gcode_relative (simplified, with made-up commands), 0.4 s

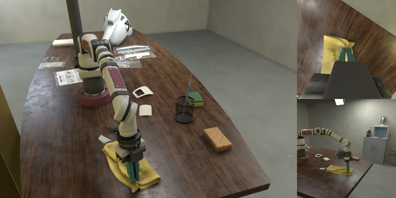R 77 -583 26, 4 -9 -100, -92 -38 0, 6. Camera -9 -1053 603, 23 82 -52, 96 -27 0

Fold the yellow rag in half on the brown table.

G91 G1 X-9.2 Y-4.6 Z-2.9 A0.2 B0.0 C0.0 S25.4
